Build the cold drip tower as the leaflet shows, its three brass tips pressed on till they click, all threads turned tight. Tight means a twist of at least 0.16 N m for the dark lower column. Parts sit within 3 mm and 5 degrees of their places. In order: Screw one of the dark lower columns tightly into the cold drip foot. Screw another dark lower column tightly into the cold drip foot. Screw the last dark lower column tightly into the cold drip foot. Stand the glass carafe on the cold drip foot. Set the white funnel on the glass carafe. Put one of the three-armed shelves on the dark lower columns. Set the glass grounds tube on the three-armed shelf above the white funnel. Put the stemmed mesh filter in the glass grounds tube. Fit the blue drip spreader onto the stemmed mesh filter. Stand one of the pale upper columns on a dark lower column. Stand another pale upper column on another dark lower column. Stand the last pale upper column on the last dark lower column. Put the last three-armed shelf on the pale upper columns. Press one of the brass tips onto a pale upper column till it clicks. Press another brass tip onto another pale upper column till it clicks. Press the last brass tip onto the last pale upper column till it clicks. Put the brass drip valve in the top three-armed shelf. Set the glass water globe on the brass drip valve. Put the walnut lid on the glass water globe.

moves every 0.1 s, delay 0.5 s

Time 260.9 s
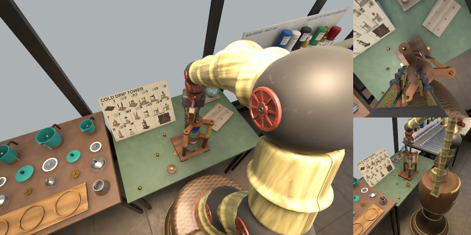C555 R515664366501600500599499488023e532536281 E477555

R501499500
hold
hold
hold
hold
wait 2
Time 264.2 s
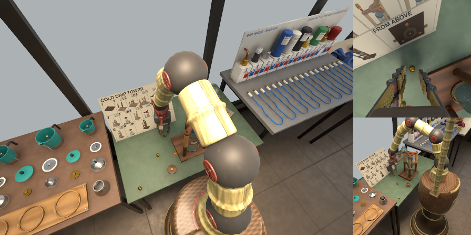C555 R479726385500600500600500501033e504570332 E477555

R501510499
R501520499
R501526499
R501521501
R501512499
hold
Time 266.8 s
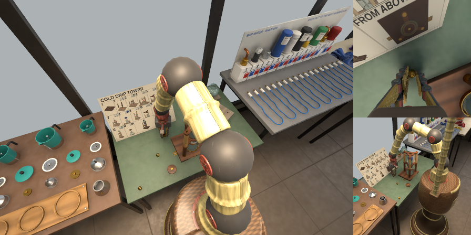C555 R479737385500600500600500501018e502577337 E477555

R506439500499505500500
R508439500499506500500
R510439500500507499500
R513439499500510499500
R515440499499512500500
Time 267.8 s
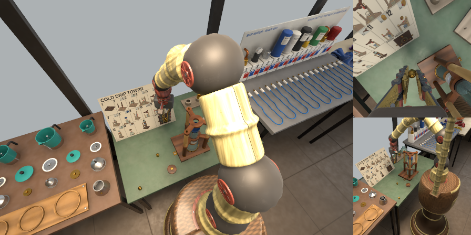C555 R484688385500600501599500486018e515550314 E477555

R547466496500539500500
R546483496499538500500
R539497496499532499500
R523504498499519499500
R509502499500508499500
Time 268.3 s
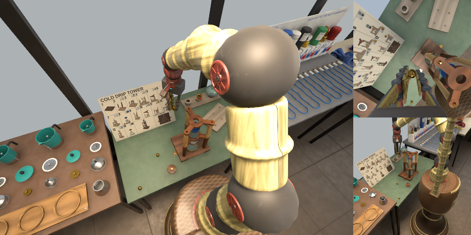C555 R497661384500600501586501450018e524540299 E477555

hold
hold
hold
hold
hold
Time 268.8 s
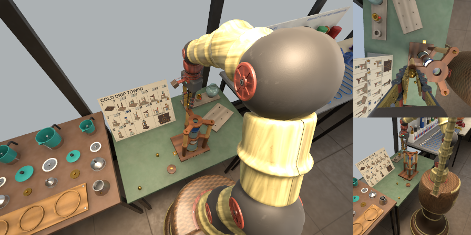C555 R513656383499600500551500414018e530537292 E477555

R502500500
R502503499
R502504499
R501505498
R501504499
R501504499
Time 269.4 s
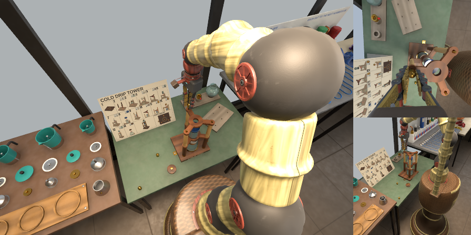C555 R514656383500600500551500414018e531537292 E477555

R501504499
R501505499
R501505498
R501499499
hold
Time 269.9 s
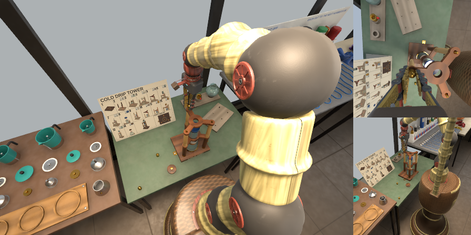C555 R514659382500600500551500414018e531537293 E477555

hold
hold
hold
hold
R501502498500507500500
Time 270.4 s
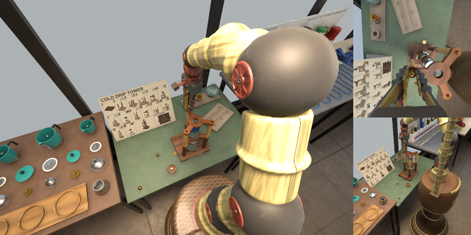C555 R514659383500600500551500414018e530537294 E477555

R501505497500515500500
R501507497500520500500
R501509497500520500500
R501509497499520500500
R501508497499520500500
R501507497499521499500
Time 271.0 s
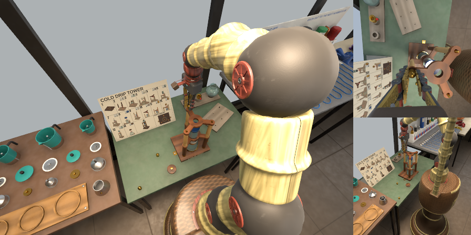C555 R514659383500600500545500411018e530537293 E477555

R501506498499519499500
R501504497500512500500
R501504497500505500500
hold
hold
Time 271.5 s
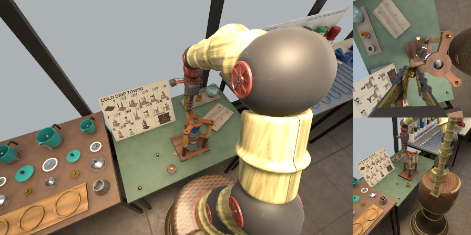C555 R514661383500600501512501401018e530538294 E477555

R501502498500501500510
R501500499
hold
R501499499
hold
R501498499
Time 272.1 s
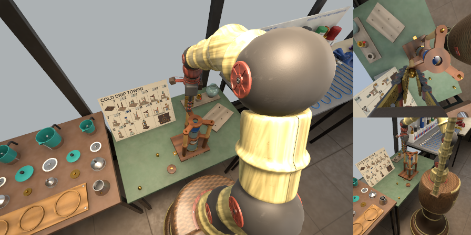C555 R514661383500600500498500400018e530538294 E477555

hold
hold
hold
R501487499500500500506
R499475498500499500500
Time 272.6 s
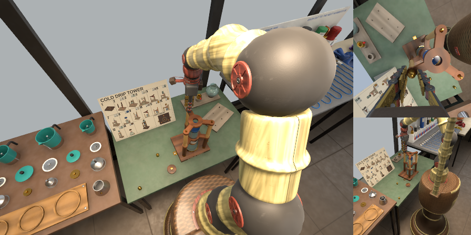C555 R514661382500600500497500400028e530538294 E477555

R489468491500496500500
R478474482500492500500
R467491476500489500500
R462509472499487500500
R461524472499487501500
R463530473499488501500
R467535474500489501500
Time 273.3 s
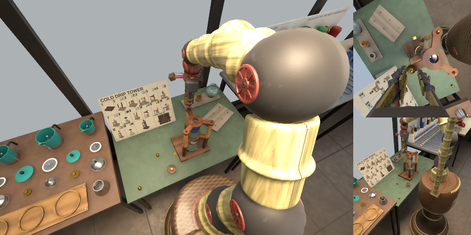C555 R512653381500600500499500400030e531536289 E477555

R469537476500489501500
R472540478500490501500
R474543480500491501500
R477546481500491501500
R479547483500492501500
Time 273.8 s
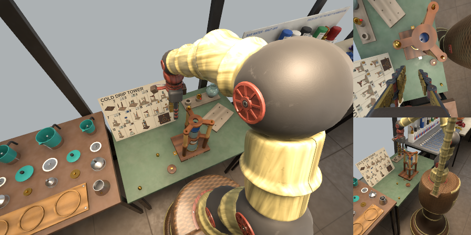C555 R494658369501600500520500402034e528536285 E477555

R482549485500493501500
R484550487500494501500
R487551488500495502500
R489552490500496502500
R493553492500497501500
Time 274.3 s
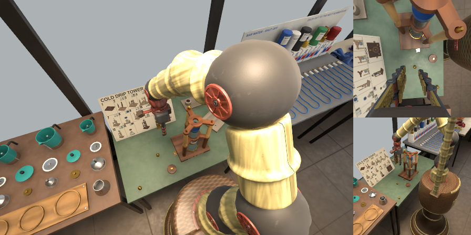C555 R479679359501600500537500407034e520540292 E477555

R495552495500498501500
R498546497
R500537498
R501521499501500501500
hold
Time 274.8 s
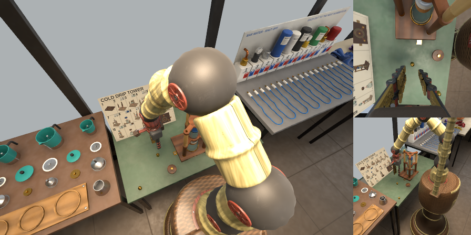C555 R471705352500600500546500411034e507550304 E477555

R501499500
hold
hold
R501510500
R501520500
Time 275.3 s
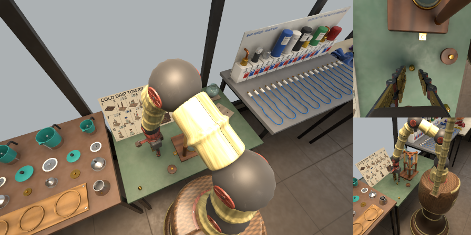C555 R469726350500600500548499412034e498563315 E477555

R502526500
R501522500
R501513499
R501503499
hold
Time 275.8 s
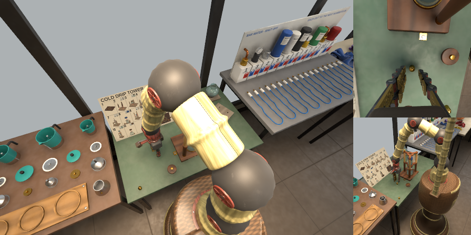C555 R469727351500600500548500412034e497564316 E477555

hold
hold
R501499500500500500466
hold
hold
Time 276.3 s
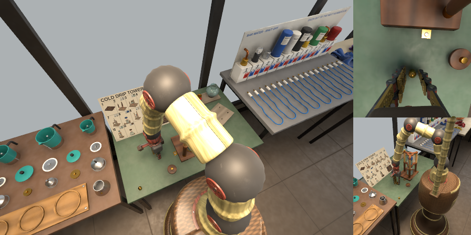C555 R469737351500600500548500412034e493571320 E477555

hold
hold
hold
hold
hold
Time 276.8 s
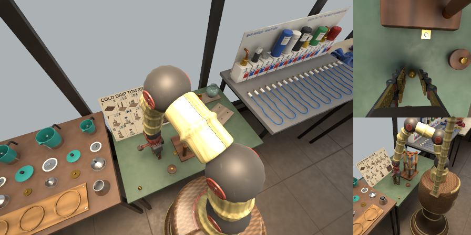C555 R469737351500600500548500412034e493571320 E477555

hold
hold
hold
hold
R501484500
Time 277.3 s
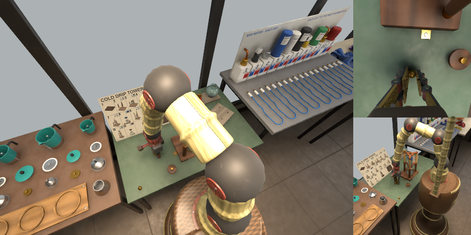C555 R469737351500600500548500412018e493571320 E477555

R501469500
R502452500
R505444499
R506439500500499500500
R508439500
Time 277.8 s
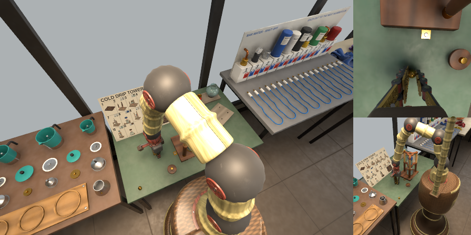C555 R469737351500600500548500412018e493571320 E477555

R510439500499499499500
R513440500499499499500
R517440500499498499500
R521442499
R525443499499498499500
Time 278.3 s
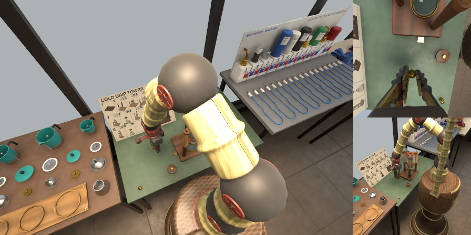C555 R470712351499600501548501412018e503555308 E477555

R529445500499497500500
R534448500500497500500
R539452499500497499500
R545458498500496498500
R548465499499495499500
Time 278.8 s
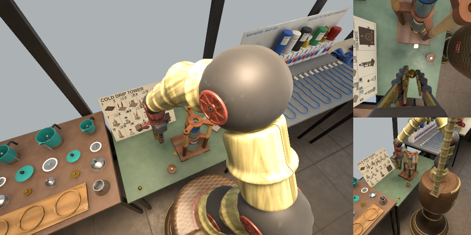C555 R478682351499600501550501414018e519541290 E477555

R546479499499496499500
R540492499500496499500
R525499499
hold
R502499500
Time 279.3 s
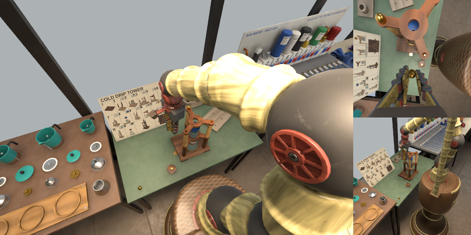C555 R496659350499600501555501417018e533534271 E477555

hold
hold
R502500499
R503502499
R503504499
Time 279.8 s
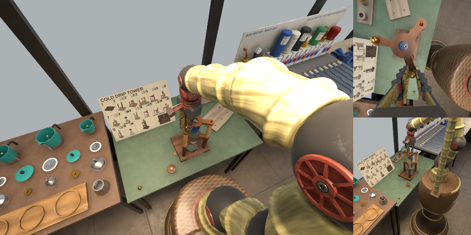C555 R509656350500600501559501419018e536534264 E477555

R502504499
R502504499
R501504499
R501505499
R501505499
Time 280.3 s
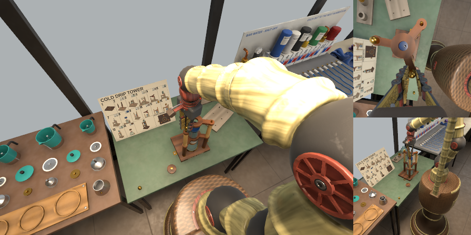C555 R509657350500600501559501419018e536534264 E477555

R502505499
hold
R501499499
hold
hold
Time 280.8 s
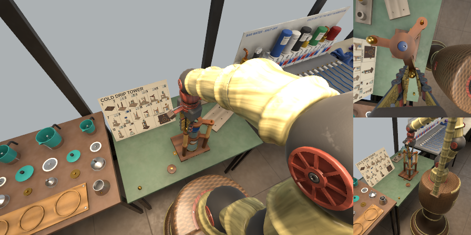C555 R509659350500600501559501419018e536534265 E477555

hold
hold
hold
R502502498499508500500
R502505498499516500500
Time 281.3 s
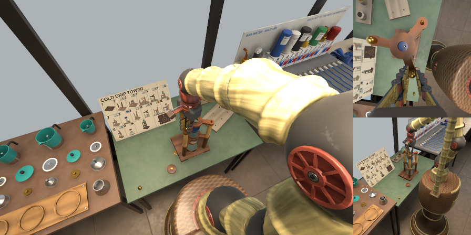C555 R509659350500600501559501419018e536534265 E477555

R501507497500520500500
R501509497500520500500
R502508497500520500500
R502507497499520500500
R501506498499520500500
R501504498499519500500
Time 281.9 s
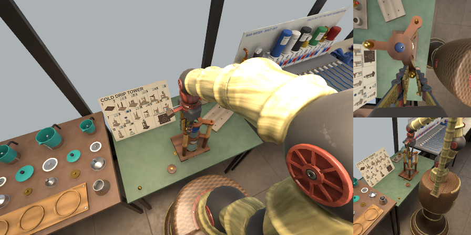C555 R509659350500600500547500412018e536534266 E477555

R501503497500513500500
hold
hold
R502503498
hold
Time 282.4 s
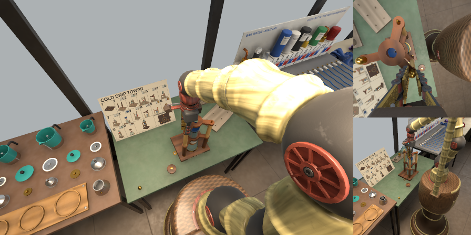C555 R509661350500600500515500401018e536534266 E477555

R502502498499500500510
R501500499
hold
hold
R502499498
hold
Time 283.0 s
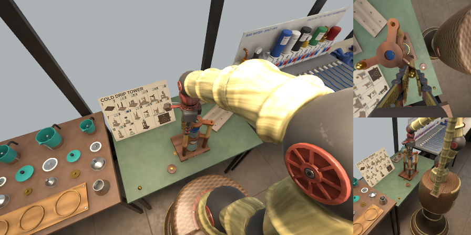C555 R509661350500600501507501400018e536534266 E477555

hold
hold
hold
R501486500500500500506
R499473498
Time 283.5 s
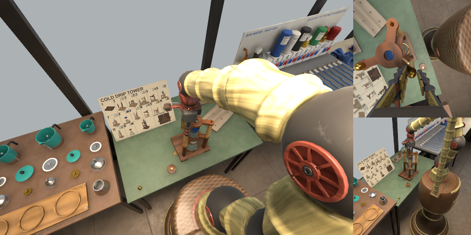C555 R509661349500600500507500400028e536534266 E477555

R488468491501496500500
R476477481500491500500
R466498473500487500500
R462518471499486500500
R462532470499486500500
R463537472499486501500
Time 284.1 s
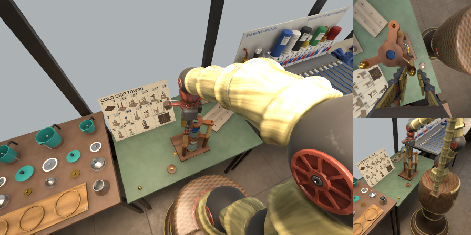C555 R509656349500600500507500400029e537534263 E477555

R465539472500486501500
R467540472500487501500
R468541473500487502500
R468543473499488502500
R469543474499488502500
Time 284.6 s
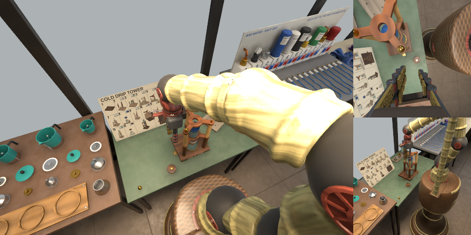C555 R492657338501600500527500404034e539534262 E477555

R469544475499488501500
R470545476500488501500
R471545476500489501500
R472546476500489502500
R473547477499489502500
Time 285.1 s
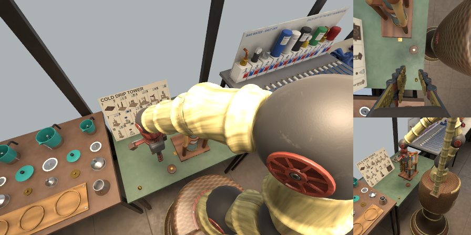C555 R475678325501600501548500412034e529537273 E477555

R474548478499490502500
R476548480499491502500
R481544484500493501500
R488537489500495501500
R495522494
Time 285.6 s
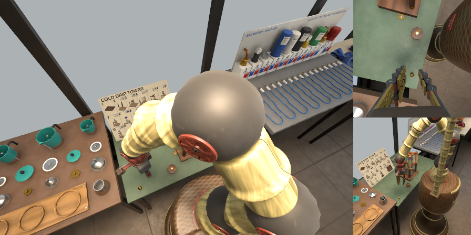C555 R459701313501600501565500424034e508545283 E477555

R500508498500499502500
hold
hold
hold
R500510499
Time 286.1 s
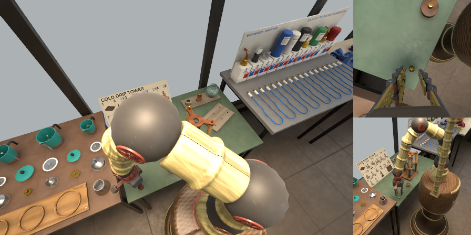C555 R448724304502600500575499434034e486559288 E477555

R500521499
R501526499
R501522500
R502512500
R502503499
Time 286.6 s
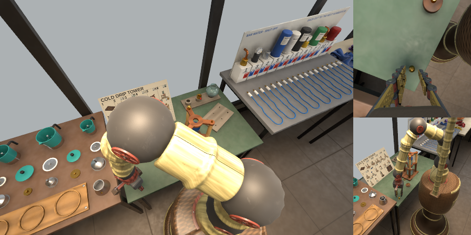C555 R447726304500600500576500434034e484561288 E477555

hold
hold
hold
R501499500500500500466
hold
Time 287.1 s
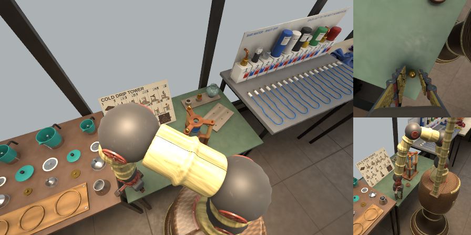C555 R448737304500600500576500434034e478568291 E477555

R501498500
hold
hold
hold
hold
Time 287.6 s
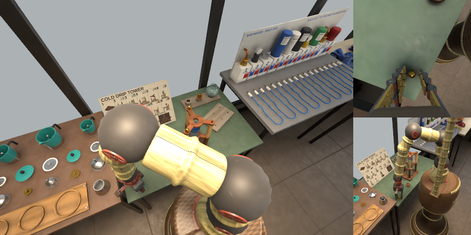C555 R447737304500600500575500434034e477568291 E477555

hold
hold
hold
hold
hold
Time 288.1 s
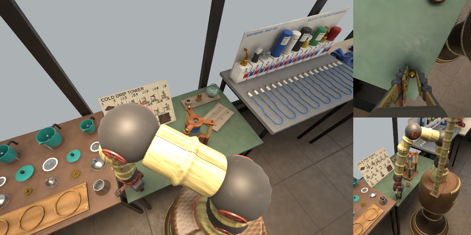C555 R447737304500600500575500434018e477568291 E477555

R501486500
R502472500
R504456502
R507448503500499500500
R510444506
R513444508499498499500
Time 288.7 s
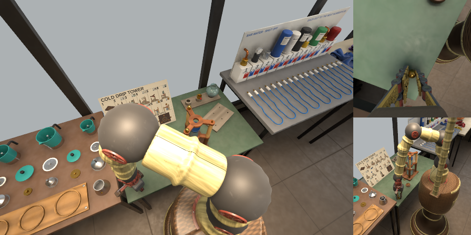C555 R447737304500600500575500434018e477568291 E477555

R516445510499498499500
R519447512500498499500
R523449514500497499500
R526450516500497499500
R529452518500497499500
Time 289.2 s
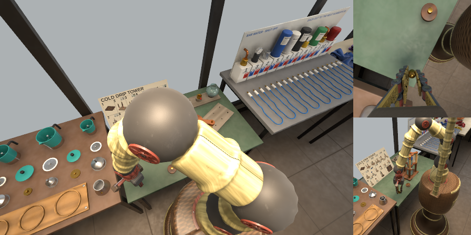C555 R450714306499600501576501435018e493554286 E477555

R532455520500496499500
R534458522500496499500
R536460523500496499500
R538462524501495498500
R539464524501495498500
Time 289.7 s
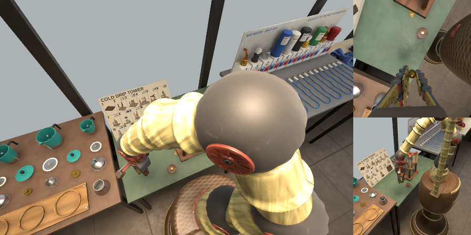C555 R461688312499600500579501439018e517540278 E477555

R541467525501495499500
R542469527500495499500
R544471528500495499500
R544473529500495498500
R545476529501495498500
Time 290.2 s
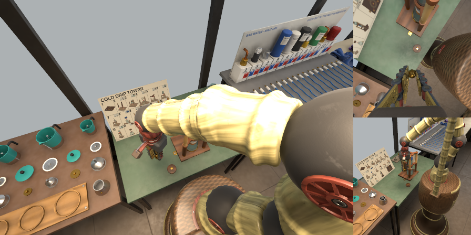C555 R478668324499600500584501445018e536535267 E477555

R546479529501494498500
R548482530501494499500
R549485531500494499500
R550489531500494499500
R549494531501494498500
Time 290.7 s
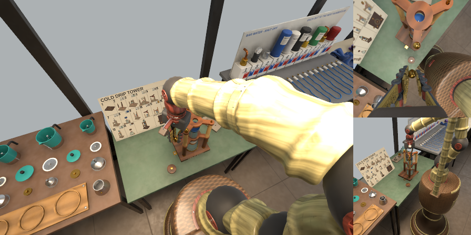C555 R499654337499600499588501453018e541534257 E477555

R549502531501495498500
R546509528501495499500
R536519522500496499500
R523523514501497499500
R511518505
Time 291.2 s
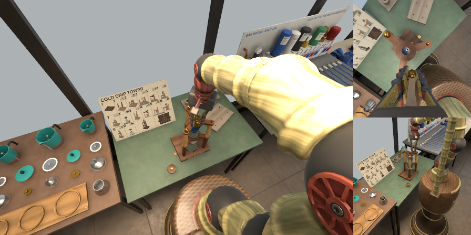C555 R522647352498600500592501462018e537533258 E477555

hold
hold
hold
hold
hold
